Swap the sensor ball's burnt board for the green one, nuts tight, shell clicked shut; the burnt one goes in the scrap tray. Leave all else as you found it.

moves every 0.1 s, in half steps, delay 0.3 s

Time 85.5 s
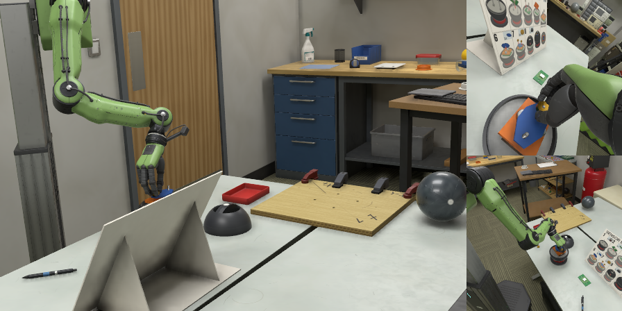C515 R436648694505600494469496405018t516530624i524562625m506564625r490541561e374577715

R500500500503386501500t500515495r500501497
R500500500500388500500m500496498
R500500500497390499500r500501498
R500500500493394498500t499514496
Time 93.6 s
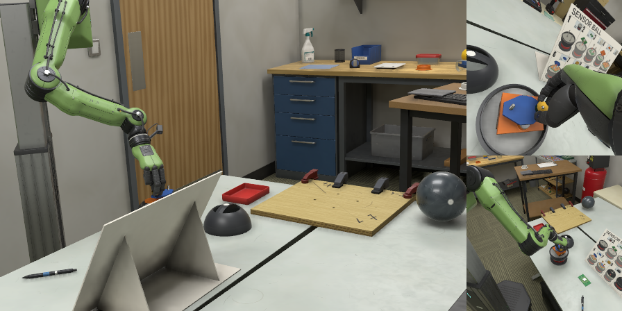C515 R436647694500600499555500416017t517529624i523561624m506562624r490543556e360564702

R498500501480404498500
R499500503473414497500
R498500501475436496500t499507498i499498499m500498499
R500500500484464497500t501500500i499500500m500499500
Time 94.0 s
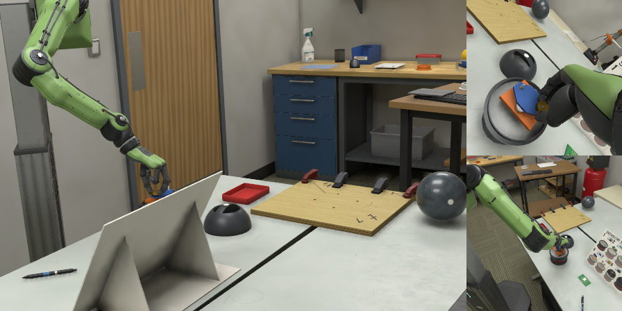C515 R436647694502600494598497479017t516530624i524561625m507563625r490543556e357551692

R503500497500502500500t501498500i500501500m500501500
R505498496520542502500t500497500i500502500m500502500
R504498494529572503500t500497500i501504500m500504500
R502500495525588504500t500496500i500505500m500504500r500499502
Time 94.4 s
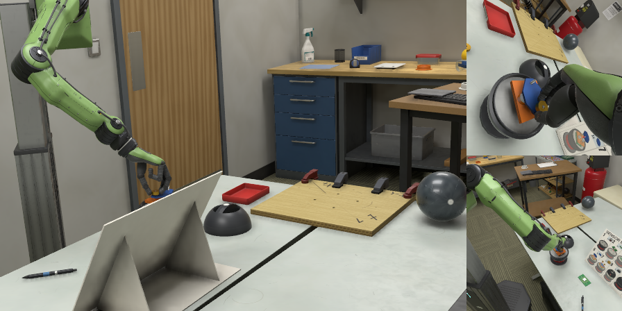C515 R436647694509598482598495517019t516529624i524562625m507564625r490543556e357549691

R499500498518598502500t499497500m500504500r500499505
R500498500509604501500i500503501r500499505
R502498499503610501500m499501500r500499506
R503500501500614500500r500499505
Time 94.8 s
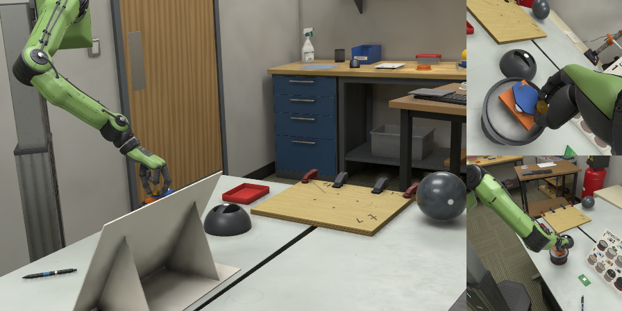C515 R436648693501600498593498463028t516525624i524567625m507568625r490542557e358551692

R501500502499614498500r500499504
R500498500496610495500
R500498500493606492500t500505500i499494500m500495500
R499498503490602489500
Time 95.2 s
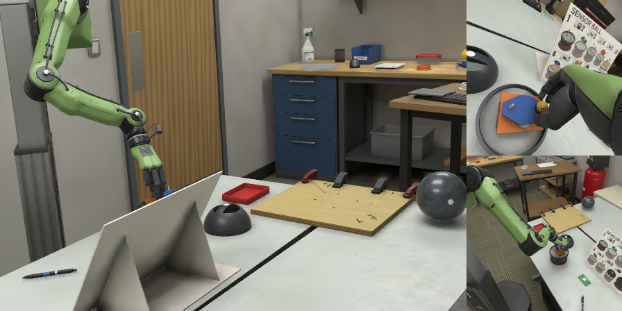C515 R436648694501600500537499407031t515523624i524569626m506570625r490541564e360564702

R499498503486594486500i500494500m500495500
R499500503484584484500t500504500i500496500m500495500
R499500503485562488500t500501500i500498500m501500500
R499500503491534493500t501505499i499497499m500498499r500500499
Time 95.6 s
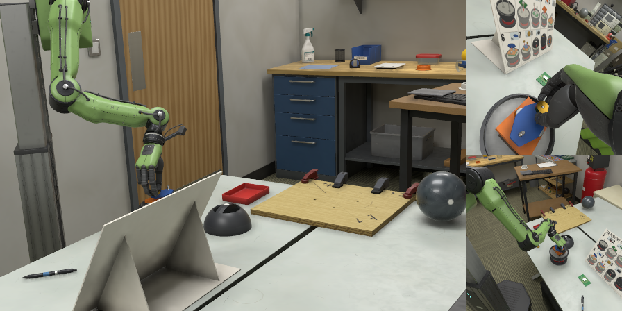C515 R436647694506599492461495408022t515527624i523564626m506565625r490540566e372576714

R497498499500496500500t501510497i499495498m500495497r500500497
R499498496510456509500t501513496i499493497m499493497
R501498496516426516500t501507498i500496498m500496498r500500497
R501498496515412518500t500510498i500495499m500495499r500500497
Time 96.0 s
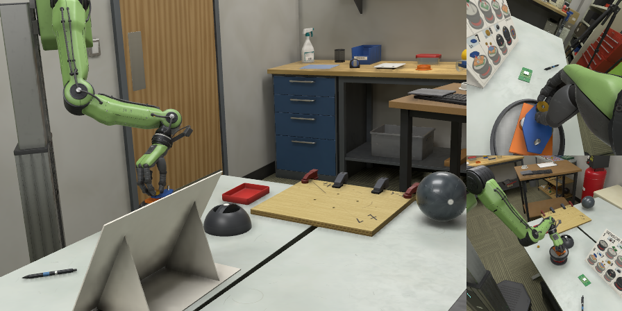C515 R436647694509598481430493429019t515529624i524562626m507564625r490540565e380579720

R501498497512402515500t500512497i499495499
R501498497508394512500t499514496i499494499m500495498r500500497
R500500500505388509500t499515496
R500500500502384506500r500501497
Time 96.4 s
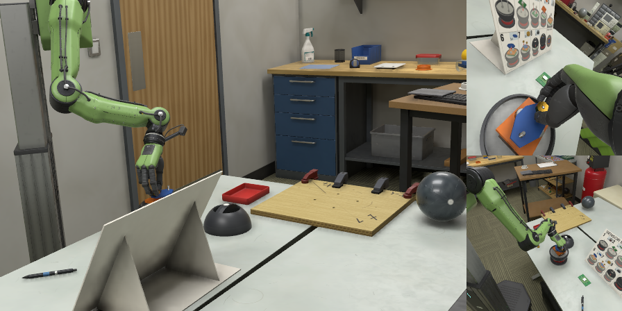C515 R436647693503600496486497401017t516529624i524560625m506562625r490540561e369574711

R498500501501384502500
R498500501500386500500t499514496i499496499r500501498
R498500501496390499500
R498500501489396500500
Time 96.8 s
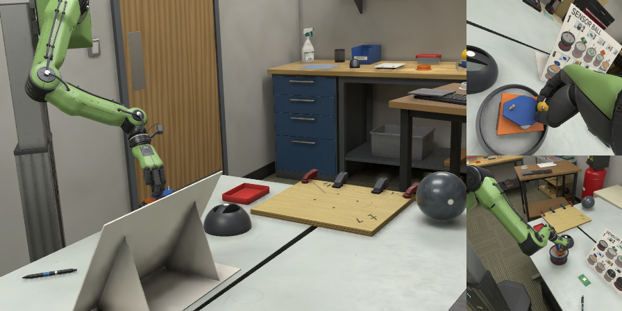C515 R437647694500600499555499417017t516529624i524559625m507562624r490541558e360564702

R496500501480404498500i499495498r500501499
R496500501473414497500
R496500501473434497500t499507498i499497499m500497499
R497500499484464497500t500499500i500500501m500499500r500499501
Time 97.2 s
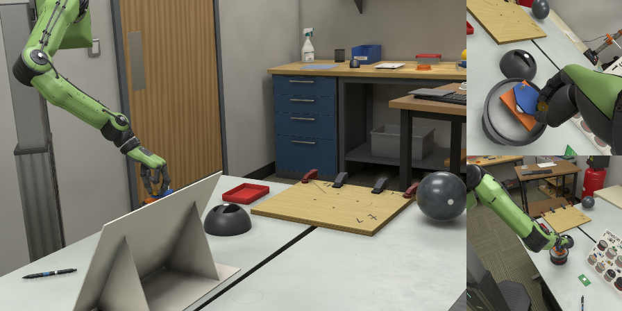C515 R436647694502600494598497479017t516529624i524560625m507562624r490542556e358551692

R501500497502504499500t500498500i500501500m500501500
R502500495520544503500t500497500i500502500m500502500
R502500495527572503500t499496500i500503499m500504499
R502500495524588502500t499495500i500508500m500506500r500500502
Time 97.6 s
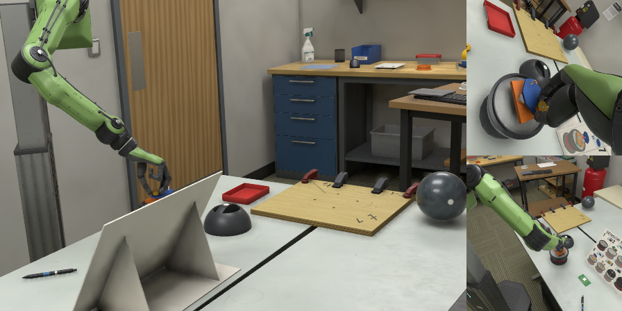C515 R436647694509598483598494517019t517529624i524562626m507563625r490542556e358549691

R501498497518598502500t499497500i499508499m500504500r500499505
R502498499509604501500t499499500i500505500r500499506
R502498499503608501500i500501500r500499506
R503500501500612500500m500501500r500500504
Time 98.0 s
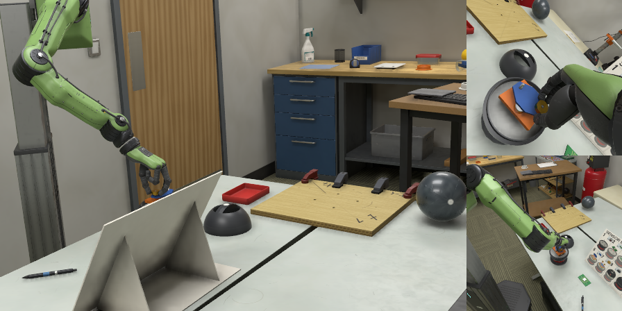C515 R436648693501600498593498462029t516524624i524568625m507568625r490541558e358551692

R501498502499614498500i500499500r500500503
R500498500496612495500
R500498500493608492500t500505500i500495500m500496500
R499500503492602488500
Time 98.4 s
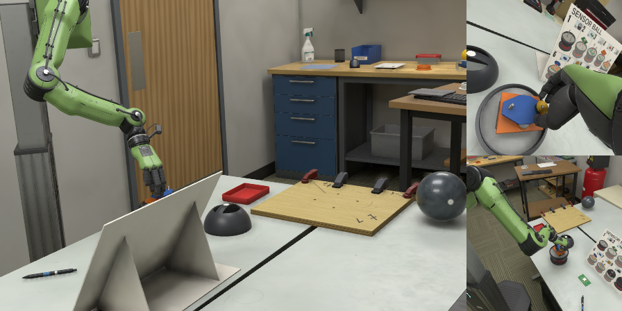C515 R436648694501600500537499407031t515523624i524570625m507570625r490540565e360564702

R499500503486594486500t500505500i500495500m500496500
R499498503484584484500t500504500i500495500m500496500
R499498503485564486500t500499500m500496500
R498500501491534493500t500502500i499500500m499500500
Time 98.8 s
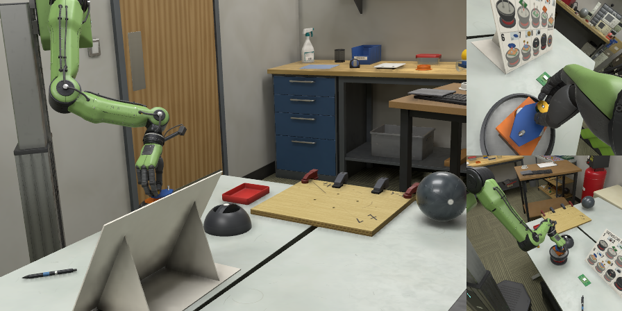C515 R436648694506599492461495408024t515527624i524566625m507566625r490540566e372576714

R499500498501494502500t500506498i499499499m499498499r500500499
R501498496510454511500t501511497i499496498m499497498r500500497
R500498494516428516500t501511497m500495498
R499498496514412516500t500512497i500496499r500500497
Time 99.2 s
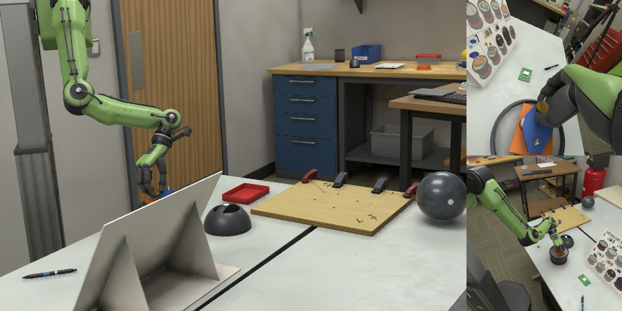C515 R436647694509598481430493429020t515528624i523563625m506565625r490540566e380579720

R499498496512402515500r500500497
R499498498508394512500t499514496i500496499m500496499
R499500498505388509500r500500497
R499500498502384506500
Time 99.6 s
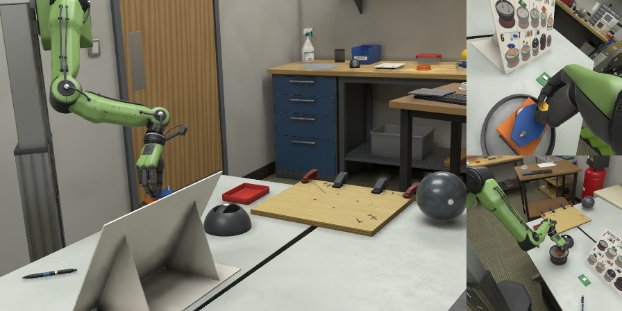C515 R436647694504600495477496403017t517530624i523562624m506563624r490540562e372576714

R499500498501384502500r500501497
R499500498500386500500t498514496
R497500499496390499500r500501498
R498500501489396500500r500501499
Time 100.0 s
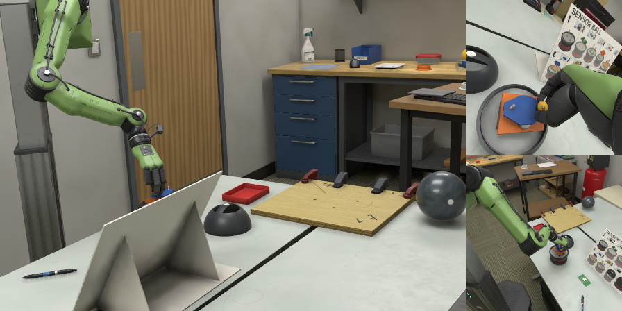C515 R436647694500600499555499417017t517530624i524561624m506562624r490540559e360564702

R498500501480406498500r500501499
R496500501471414497500t497514496r500501499
R498500501473434497500t499507498i499498500m500498499
R499500498484464497500t500499500i500499500m500499500r500499501
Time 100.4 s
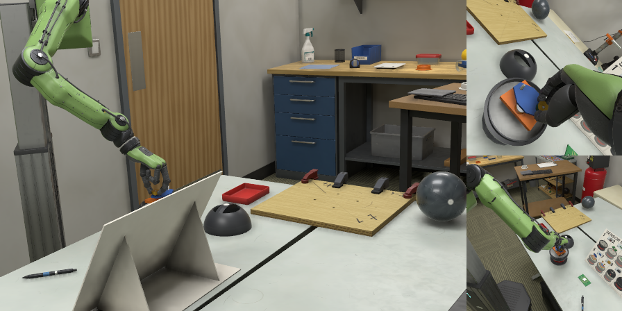C515 R436647694502600494598497479017t517530624i524561624m506563625r490542557e357551692

R501500497t500498500i500501500m500501500r500499501
R501500497498496501500t499497500i500502500m500502500
R499500498500498500500t499497500i500504500m500504500
Rt499496500i500504500m500504500
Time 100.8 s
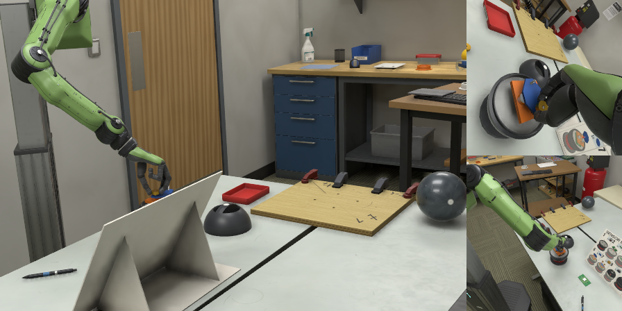C515 R436647694509598482598495518019t518529624i524562625m506563625r490542557e357549691

hold
R501500502502504499500t499498500i500502500m500502500r500499504
R503500501513528502500i500502500r500499505
R504500499525558504500t499500500m500501500r500499506
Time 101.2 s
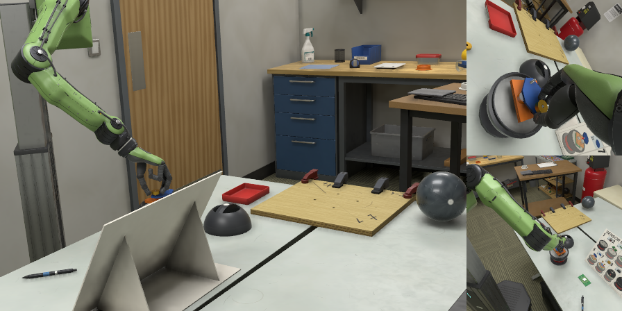C515 R436647694509598482598495519027t517525624i524566625m506568625r490542557e358549691

R504498499527580503500t499500500i500502500m500501500r500500505
R501498497522592503500r500500504
R502498499513600502500
R502500499506606500500
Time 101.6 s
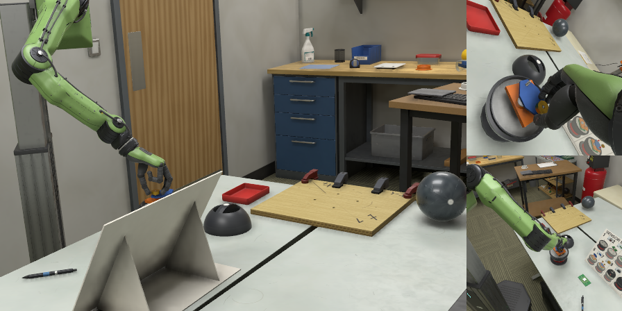C515 R436647694503600492599496490030t516524624i524569625m506569625r490540563e358549691

R502500499502612499500
R503500501500614500500
R501498502497612497500
R500498500496610495500t500504500i500498500m500497500
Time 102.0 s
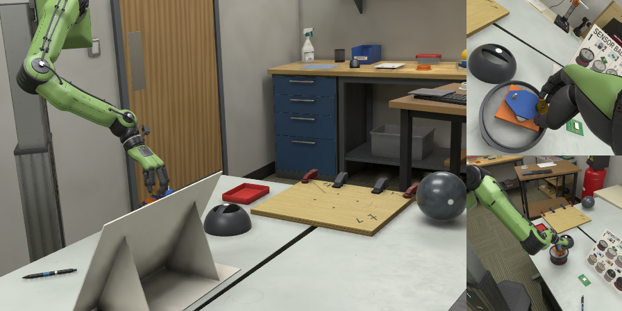C515 R436647694501600500565500424031t515524624i524570625m506570625r490540566e358557697

R498498501492606490500t500505500i500497500m500495500
R499498503489598487500t500505500i500497500
R498498501486590486500t500505500i500497500m500495500
R499500503484578484500t500504500i500497500m500496500
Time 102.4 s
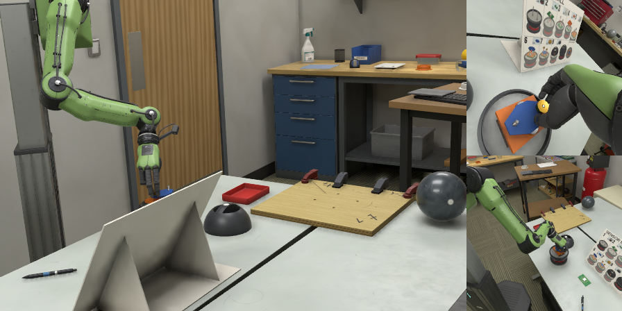C515 R436647694505600496480497402026t515527624i524568625m506567625r490540566e370575713

R499500503488552489500t500499500i500497501m500499500
Ri500496501
R499498496506478504500t500504499i499500500m500497499
R501498496513442512500t501510498i499498499m500494498r500500498
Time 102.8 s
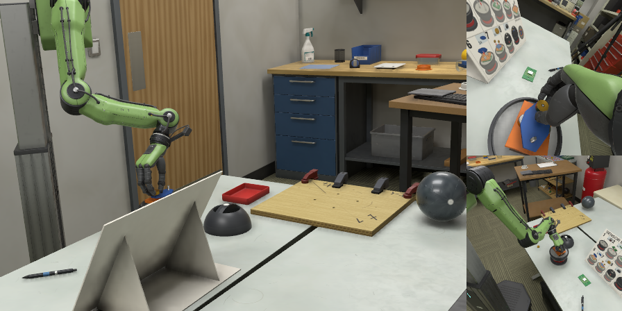C515 R436647694509598483433493426020t515530625i524565625m506565626r490540566e378579719

R501498496517418517500t501512497i499497498m500494498r500500497
R501498496514408516500t500510498i500498499
R501500497509398514500t499511497i500498499r500500497
R501500497506392511500t499513496i500498499m500495498r500500497
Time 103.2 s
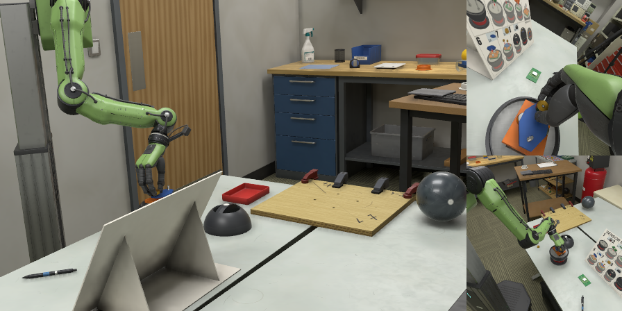C515 R436647694507599490452494413019t516530624i523564625m506564626r490541565e377578718

R501500497505388507500t499514496i499497499m500494498
R500500500501386502500t500516495i499497499m500493497r500500497
R500498500500388500500
R500500500499390498500r500501497
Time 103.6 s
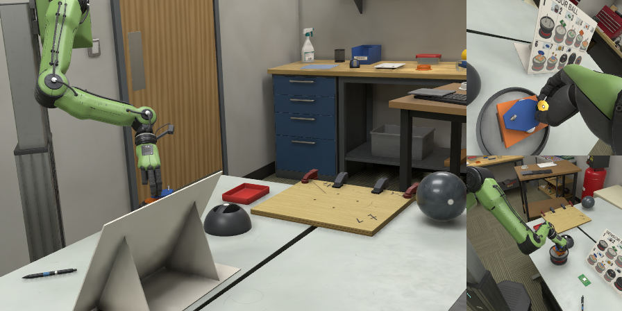C515 R436647694501600499525499403018t516530625i524563624m506563625r490541561e364570707

R501500502493394498500t499515495
R501500502487400498500
R499500504478410497500r500501499
R499500504471420495500t499512497m499495498
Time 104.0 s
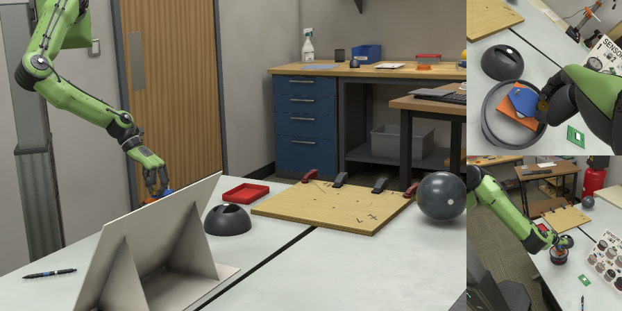C515 R436647694501600497592498461017t516531624i523563624m507563625r490541557e357552693

R501500504478446497500t500504499i500499500m500498499
Rt500499500i500501500m500501500r500499501
R504498499511522500500t500498500i500502500m501502500
R505498496527558503500t500497500i500504500m500503500
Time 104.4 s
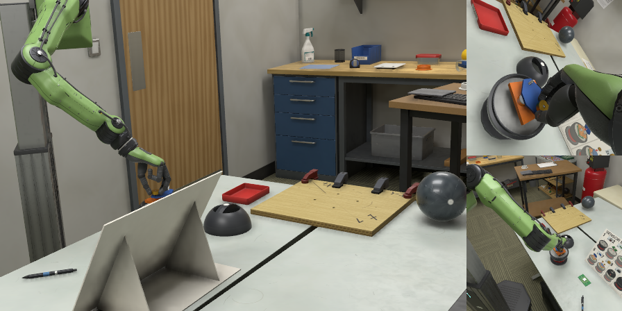C515 R436648694507598483599495513018t516530624i523563624m506563625r490542556e357549691

R505500496529580503500t500497500i500505500m500504500
R501500497522592503500t500497500i500502500
R499500498513602502500
R502498499506608500500t500498500i500500501m500502500r500499504
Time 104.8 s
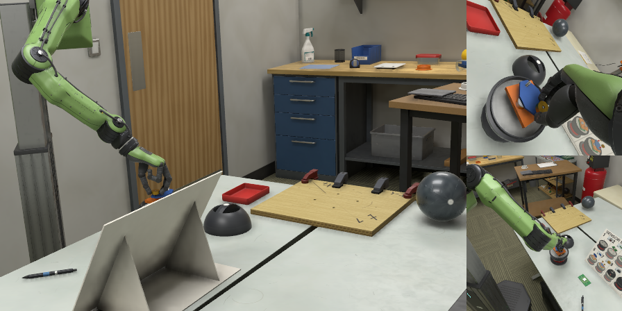C515 R436647694504600492599496490024t516527625i523566624m507566625r490541557e358549691

R502498499500610500500i500501501r500499506
R500500500498612501500i500502501r500499506
R500500500497614497500r500500504
R501498502495612493500t499504500i501497500m500496500r500500503
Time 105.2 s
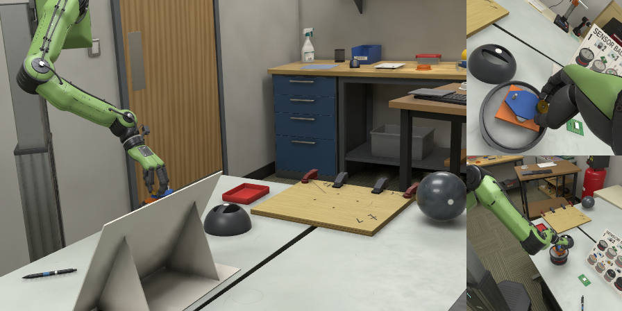C515 R436647694501600500565500424029t516524624i523568625m507569626r490540560e358557697

R499498503492606490500t499506500i501494500m500494500
R498500501490598489500i500494500
R498500501486588486500t500505500i500495500m500495500
R497498503484578484500t501503499i499498499m499498499
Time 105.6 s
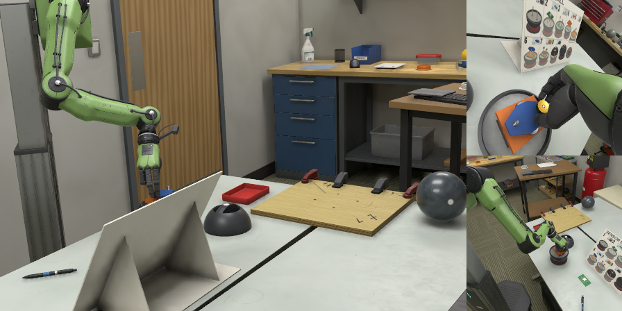C515 R436647694504600497489497401027t515526625i524567626m507568626r490540565e366572710

R497498503488552489500t502508498i499496499m499496498r500500498
Rt502512496i499495498m499495497r500500497
R499498498506480504500t501508498i499496499m500496498
R499498496513442512500t501509497i499494498m500495498r500500497
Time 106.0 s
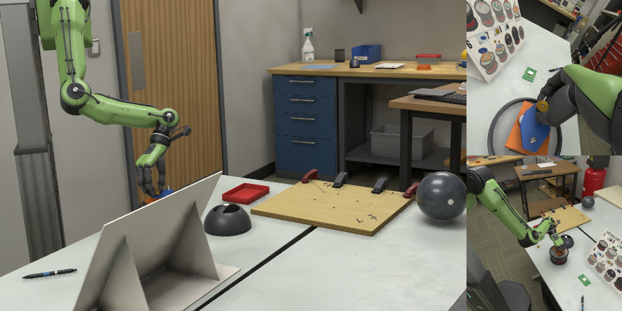C515 R436647694509598483433493426020t514529624i524564626m506565626r490540566e378578719

R501498496516418516500t500509498r500500497
R501498496514408516500
R501498497510400516500t500512497m500495499r500500497
R502500499506392511500t500514496
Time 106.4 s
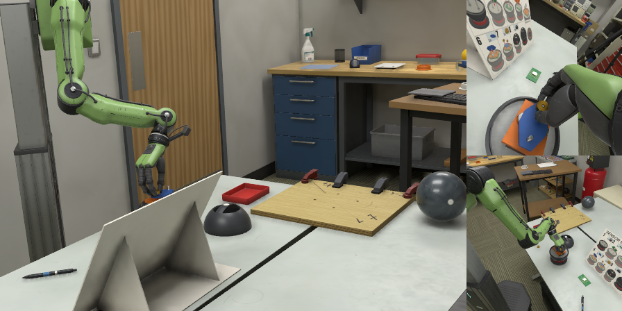C515 R436647694507599490452494412018t516530624i523563625m506564625r490540562e376578718

R502500499505386507500t500515495m500495498r500501497
R500500500503384503500
R500500500500386500500
R501500502499388498500r500501499
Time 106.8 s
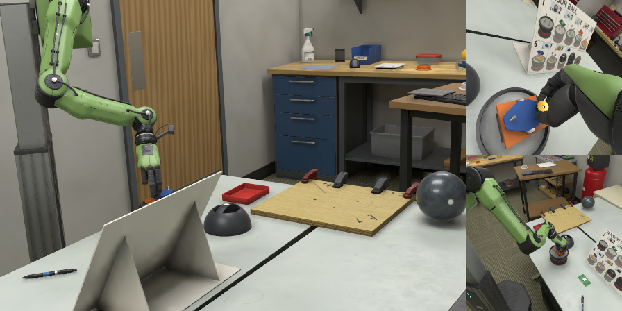C515 R436647694501600499525499403017t515529624i523562625m506562625r490540559e364570707

R501500502493394498500
R499500504487400498500
R499500504478408497500t499515496r499501499
R498500505471420497500t499512497m500496499
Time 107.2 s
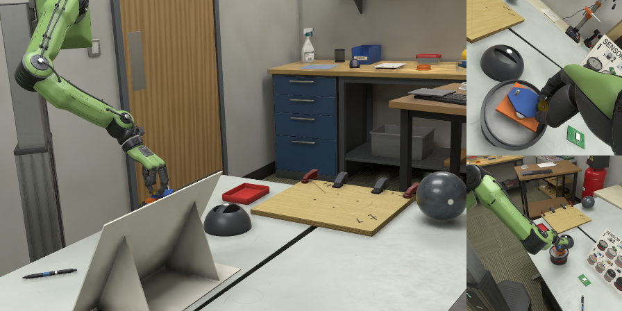C515 R436647694501600499588499452017t515530624i523562625m506563625r490542557e357555695

R499500504478448497500t500504499i500499500m500498500r500501500
Rt501499500i500501500m500500499r501499501
R504498499511520500500t501498500i500502500m500502499
R502498495527556503500t500497500i500504500m500503500
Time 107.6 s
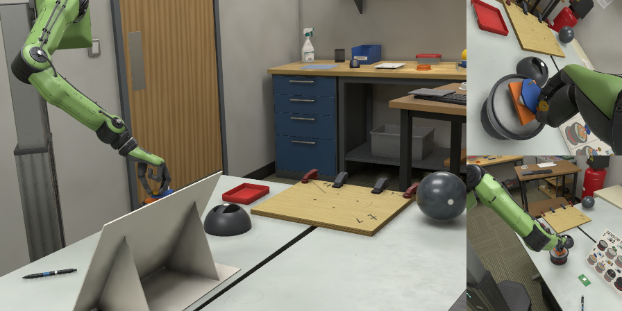C515 R436647694507598483599495513017t514530624i523562625m506563625r489543556e357549691

R502500495529580503500t500496500i500505500m500504500
R503500497522594503500t500497500m500504500
R502498499513602502500i500503500m500503500r500499504
R500498500504606501500r500499505
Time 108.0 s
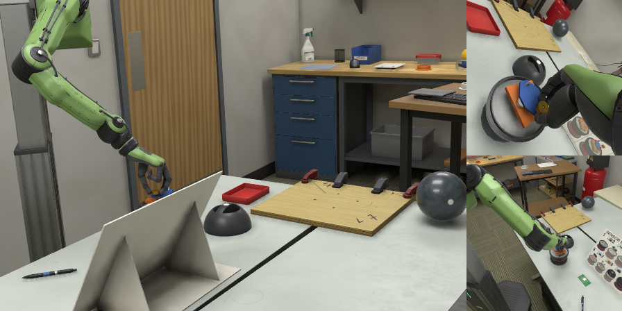C515 R436647694504600492599496491024t515527624i524565625m506566625r490542557e358549691

R500500500501610502500i500502500r500499506
R501500502500614500500r500500505
R501498502499614496500m500501500r500500504
R500498500495610493500t500503500i500498500m500497500
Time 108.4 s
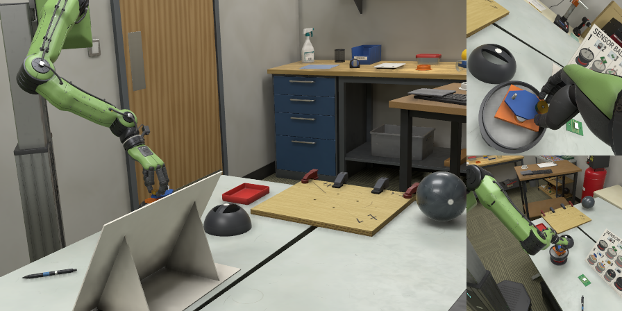C515 R436647694500600500566500425029t515524624i524569625m506569625r490541561e358557697

R500498500493604492500t500505500i500497500m500496500
R499500503490600489500i500497500m500496500
R497500503486590486500t500504500i500497500m500496500
R497498503484578484500t500504500i500497500m500496500
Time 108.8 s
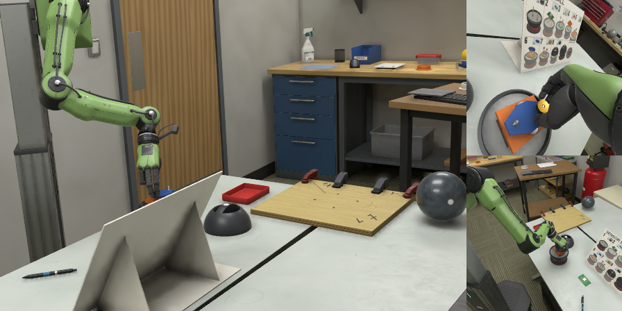C515 R436647694504600497489497401028t515526624i524569625m506568625r490540565e366572710

R498498501488550489500i500497500m500501500
R500500500494524496500t500499500i500496500m500501500
R500500500497508499500t501504499i500499500m500496499
Rt501509497i499498499m500494498r500500498
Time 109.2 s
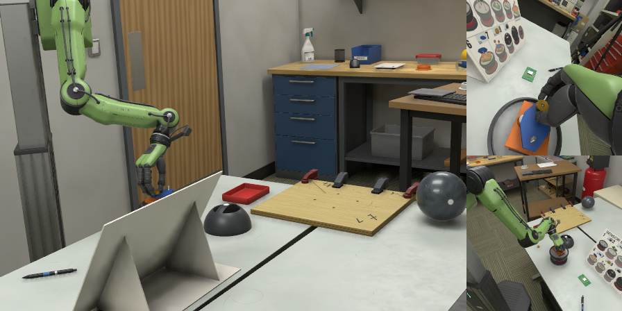C515 R436647694509598483433493426020t515530624i524565625m506565626r490540565e378579719

Rt501507498i499499499m500496498r500500497
Rt501508498m500496498
R498498501501496502500t501509498i500497500m500495499r500500497
R499498496506472506500r500500497
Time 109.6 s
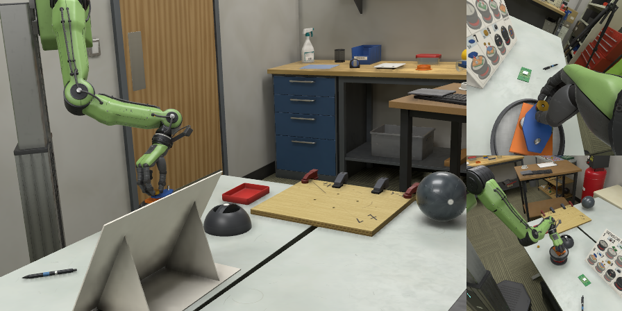C515 R436647694509598481429493430019t515531624i523564625m506565625r490541564e381579720

R500498494513442512500t501510497i500496499m500494498
R500498494516420516500t500511497r500500497
R500498494514406516500t500513496i499497499m500494498
R501498496509398514500t500515496i499497499r500501497
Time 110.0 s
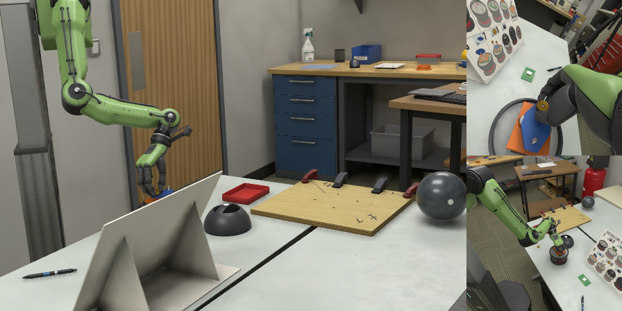C515 R436647694508599485439493421018t516530624i524563625m506564625r490541561e379579719

R501500497506392511500
R501500497505388507500
R499500498501386504500r499501499
R499500498500386500500t499515495
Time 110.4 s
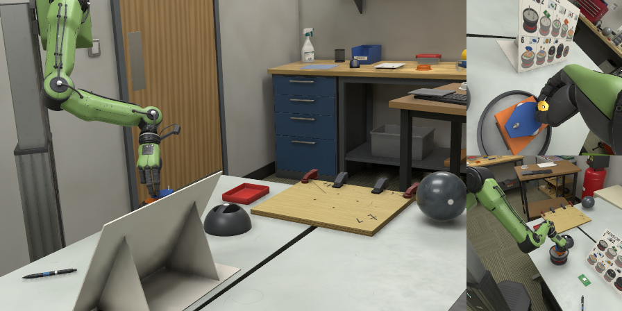C515 R436647694502600498505498400017t516530624i523562624m507562625r490541557e367573710

R500500500499388498500r499501499
R500500500493394498500
R500500500487400498500
R499500503478408497500
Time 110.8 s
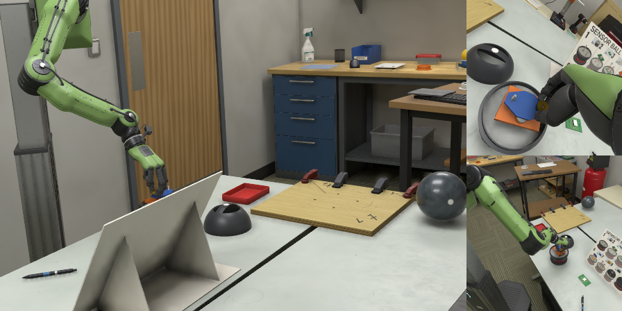C515 R436647694500600499577499436017t517530624i523562624m507562625r490542556e358559698

R499500503471420497500t498512497m499496499
R501500502478446497500t499504499i500499500m500498499
Rt500499500i500501500m500500499
R503500497509520501500t500498500i500502500m500502499
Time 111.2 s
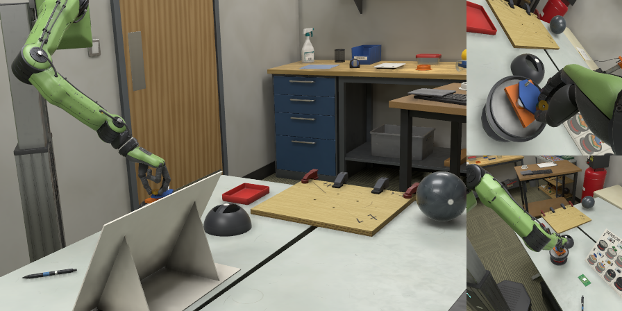C515 R436647694505599488600495501017t517531624i523563625m507563626r489543556e358550691

R505500496525558504500t500497500i500503500m500503500
R505500496529582503500t500496500i500504500m500504500
R501498496522594503500t499496500i500504500m500505500r500499504
R499498498513602502500r500499505
